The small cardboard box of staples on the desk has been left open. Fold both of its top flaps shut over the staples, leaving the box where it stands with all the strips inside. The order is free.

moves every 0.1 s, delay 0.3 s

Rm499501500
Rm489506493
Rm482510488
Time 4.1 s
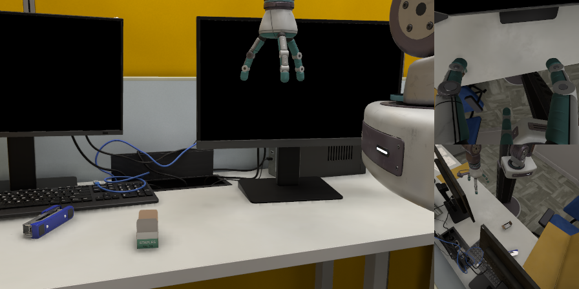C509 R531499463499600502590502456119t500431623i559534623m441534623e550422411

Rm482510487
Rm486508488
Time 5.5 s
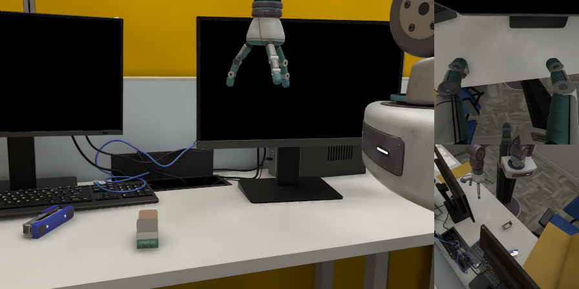C509 R522504463496600508594506466119t500431623i559534623m419547607e546423411

R454523483509485506500
R455521480509485507500
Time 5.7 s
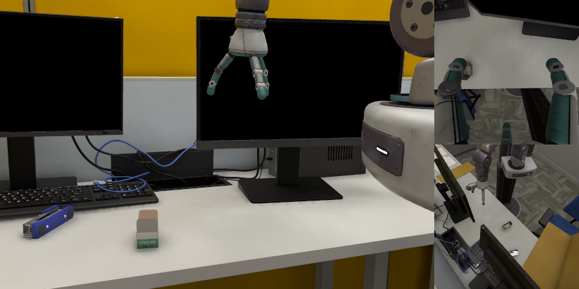C509 R512509461492599513597511478119t500431623i559534623m419547607e542425410

R457521477510485507500
R459520474510485508500
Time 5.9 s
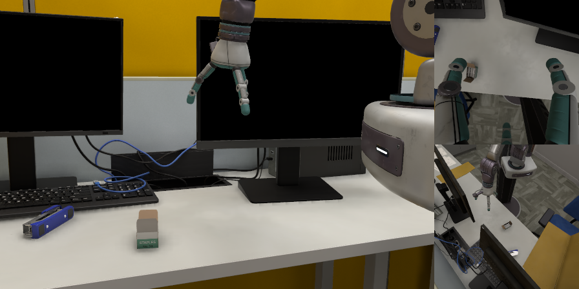C509 R502515459486597519598516490119t500431623i559534623m419547607e537426410

R461519473510485508500
R463517471509485508500
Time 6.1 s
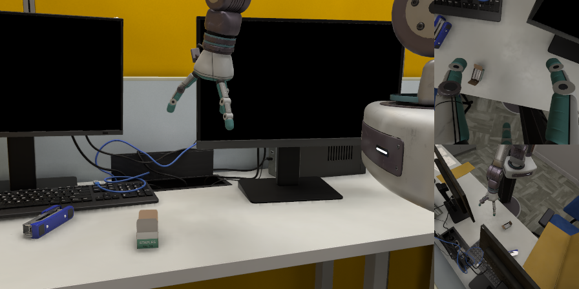C509 R493519456480595523598520502119t500431623i559534623m419547607e533428408

R465516470509486509500
R469515468509486510500
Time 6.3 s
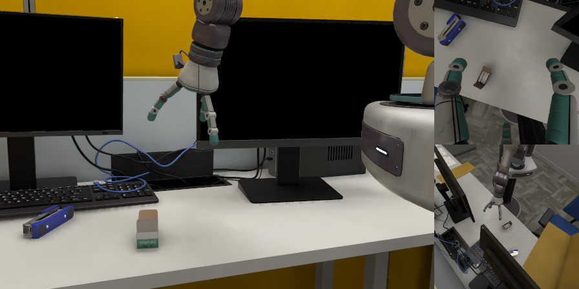C509 R484524451472592527596525514119t500431623i559534623m419547607e528430407

R472514467509486510500
R476511467509487511500
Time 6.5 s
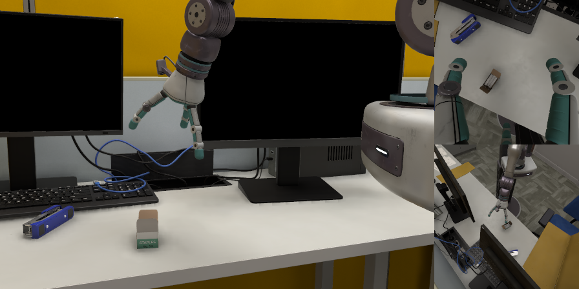C509 R476527445464588530592528526119t500431623i559534623m419547607e524432405

R479510468509488511500
R483508469509488511500
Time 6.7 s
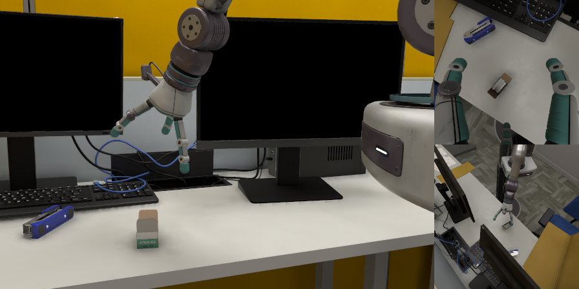C509 R469531439455584532587532537119t500431623i559534623m419547607e520435403

R486506471509489511500
R491503477507492509500
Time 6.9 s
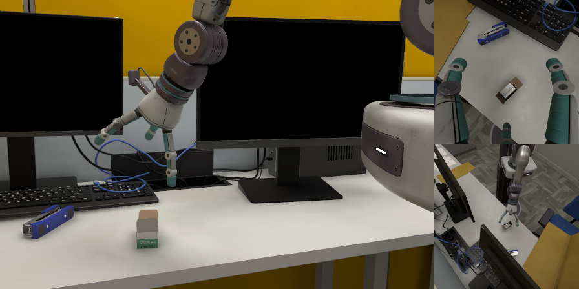C509 R463533433446578533580535548119t500431623i559534623m419547607e516437400

R495501483505494507500
R498500491
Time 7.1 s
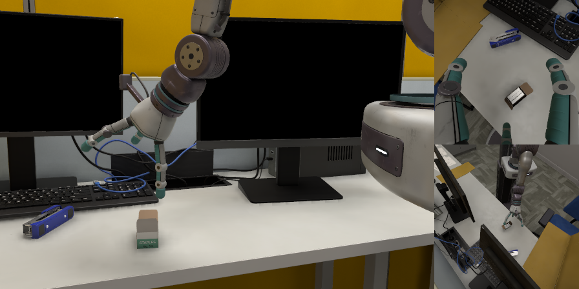C509 R459535426438571533573538557119t500431623i559534623m419547607e512440398

R499500496501499502500
hold
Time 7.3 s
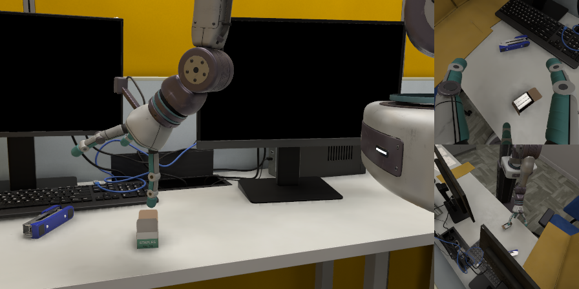C509 R457536421431565532566539564119t500431623i559534623m419547607e509443396

hold
R500506503
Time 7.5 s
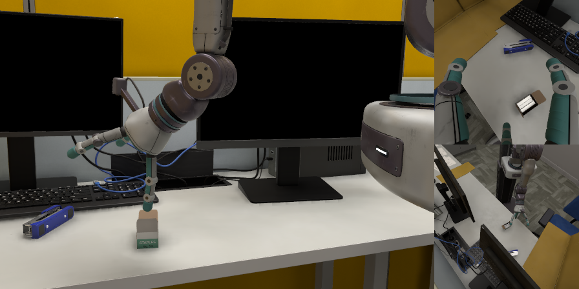C509 R456536419428562532564539567119t500431623i559534623m419547607e508444396

R500513506500501500500
R500515508
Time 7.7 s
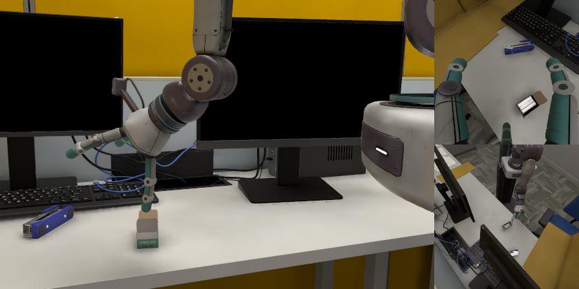C509 R456536419428561532563540567119t500431623i559534623m419547607e508444395

R500514508500502500500
R500512508
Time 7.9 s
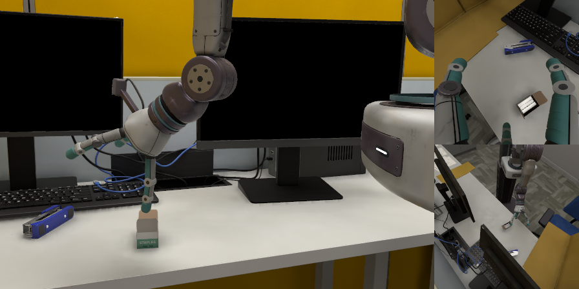C509 R456537419428561532563539567119t500431623i559534623m419547607e507445396

R500511508500502500500
R500508510500502500500
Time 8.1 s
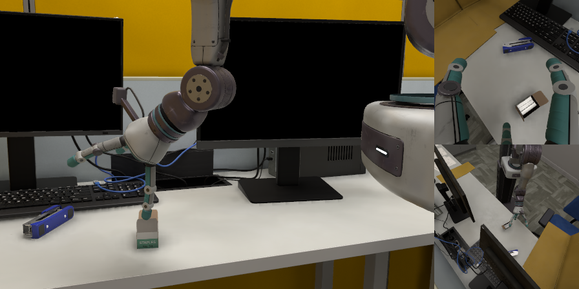C509 R456540421428561533564539566119t500431623i559534623m419547607e506449397

R500505511500502500500
R499502512499502499500
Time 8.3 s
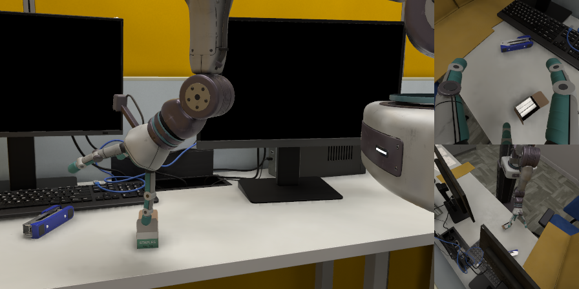C509 R455543422428561534565539565119t500431623i559534623m419547607e505451398

R499500512499502499500
R498499514499503498500
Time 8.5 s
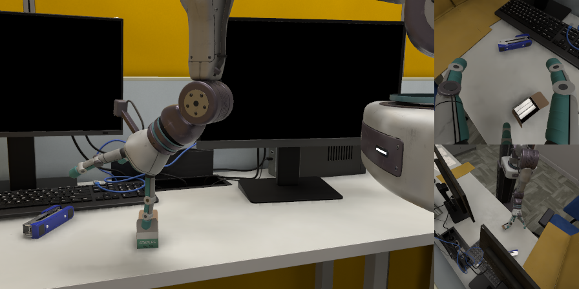C509 R455545424429561535565539564119t500431623i559534623m419547607e505453399

R498500514498503497500
R498503514498502497500
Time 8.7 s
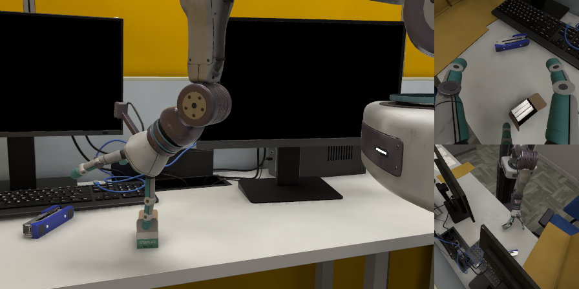C509 R455546426430562535567539563119t500431623i559534623m419547607e505454401

R499505513499502497500
R500507511
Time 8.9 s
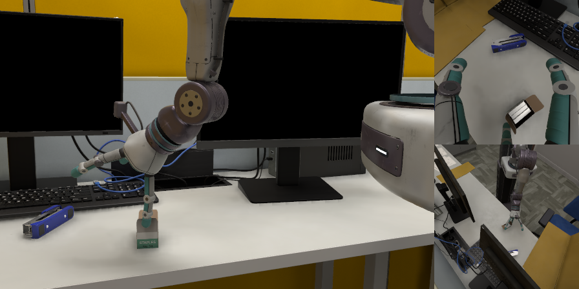C509 R455546429431563536568539562119t500431623i559534623m419547607e506454402

R500507508499502499500
R500507506
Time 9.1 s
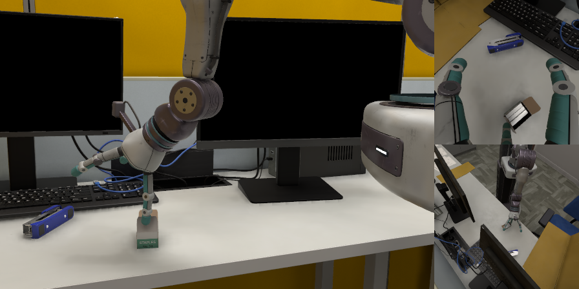C509 R454546432434565536570538560119t500431623i559534623m419547607e506454403

R500505505
R501503503
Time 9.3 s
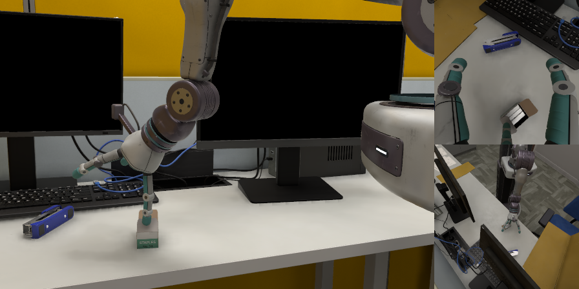C509 R454548434435566537572537559119t500431623i559534623m419547607e506455404

R501501503
R500495509500501500500m499501499
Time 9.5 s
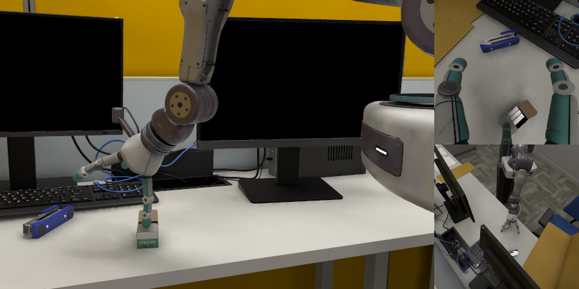C509 R453549436436567537573537558119t500431623i559534623m419547607e506457405

R499488517500503499500m498501498
R497484525499504499500m499501499
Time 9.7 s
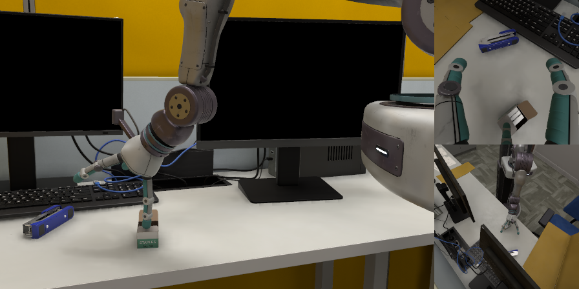C509 R453550436436567537573537557119t500431623i559534623m419547607e506457405

R496485531499505498500
R497492533498505497500m501500501
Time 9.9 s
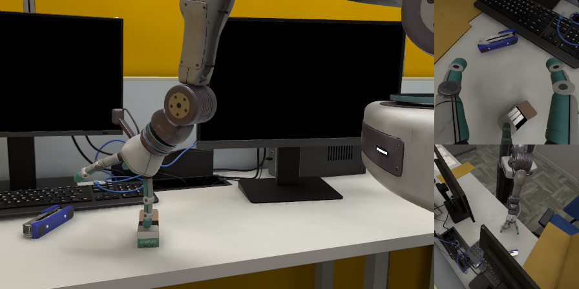C509 R453549438437568538574537557119t500431623i559534623m419547607e506457405

R498500531498505498500
R499509526499504499500
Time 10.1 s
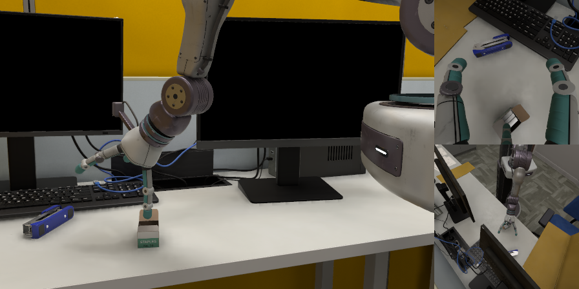C509 R453546443439569539576537554119t500431623i559534623m418548606e508455407

R499515519500503499500
R500517512
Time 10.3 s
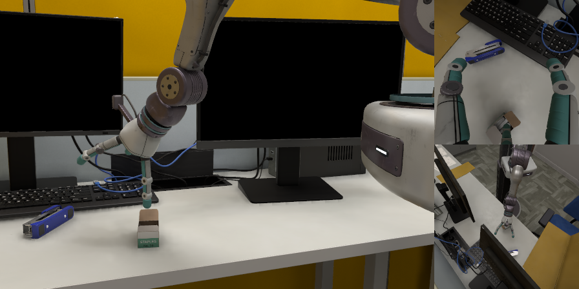C509 R452544449442571540578535551119t500431623i559534623m417548606e510455409

R501517506500501500500
R501515501
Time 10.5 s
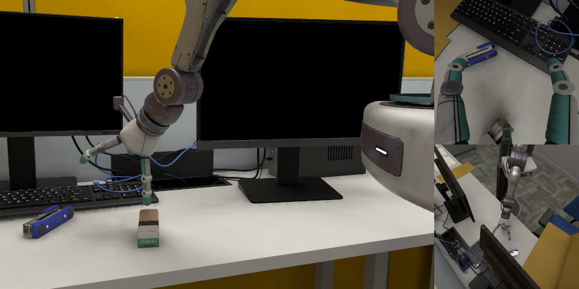C509 R451546455444572541580535548119t500431623i559534623m418547607e510458411

R501510498500500500500
R502502495500499500500
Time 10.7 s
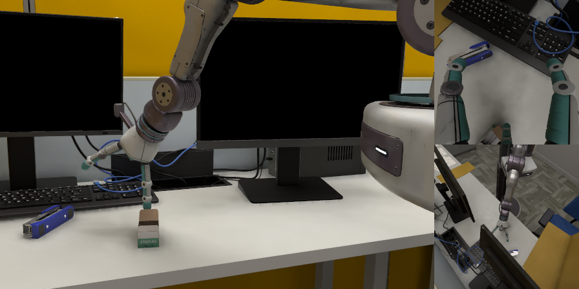C509 R451549458445572542581535547119t500431623i559534623m418547607e509462413

R502495493
R502489492500499501500
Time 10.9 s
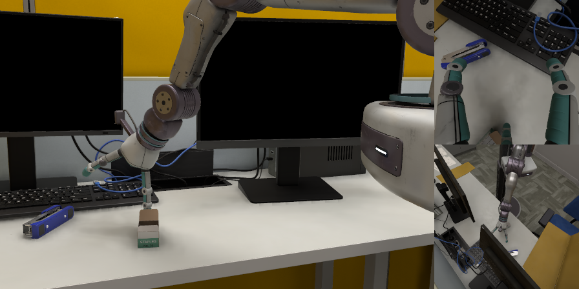C509 R451553458445572542581535547119t500431623i559534623m418547607e509465413

R502487491501499501500
R502486491501498501500
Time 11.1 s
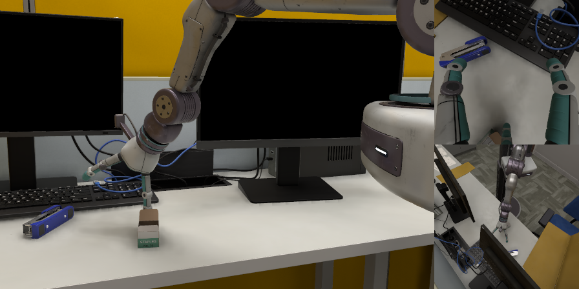C509 R451554457445572542581535547119t500431623i559534623m418547607e509465413

R502487490501498501500
R502490488501498502500
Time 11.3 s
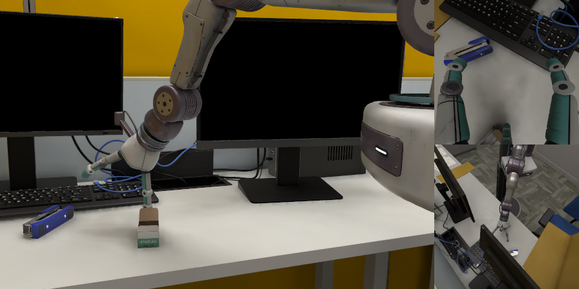C509 R452552456444572542581535548119t500431623i559534623m418547607e509463412

R503495486501498502500
R503499485501498502500
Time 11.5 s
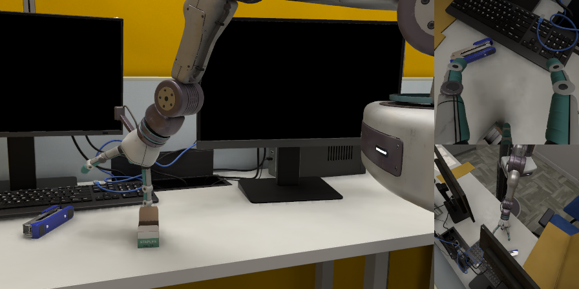C509 R452549454443571541580535549119t500431623i559534623m418547607e509460411

R502502486501498502500
R502504488501498502500
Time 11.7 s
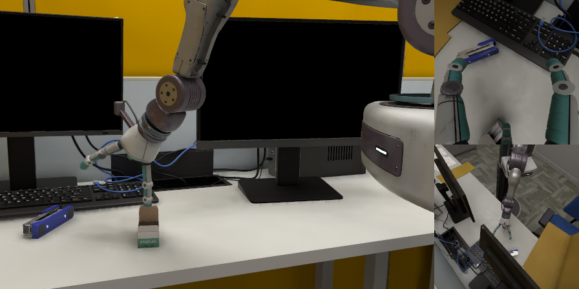C509 R452547451442570541579536550119t500431623i559534623m418547607e509458410

R502506490501498502500
R502507492
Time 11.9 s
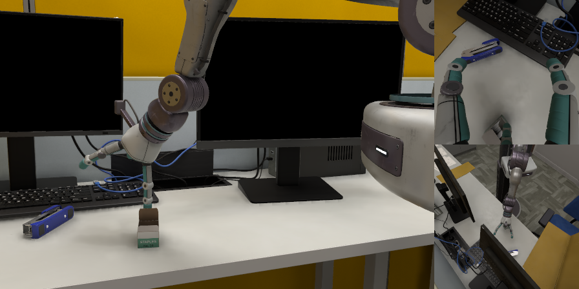C509 R453547448440569541577536552119t500431623i559534623m418547607e509457409

R501506495
R501504497
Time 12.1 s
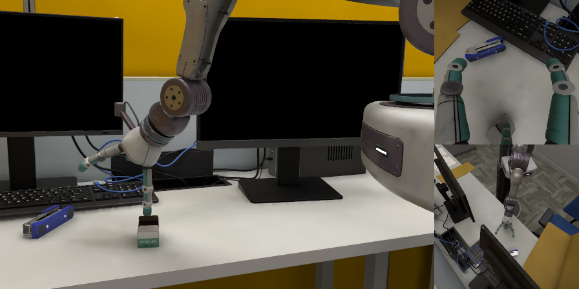C509 R453547446439568541576537553119t500431623i559534623m418547607e508457408

R501501499m501499501
R500496500m502499501
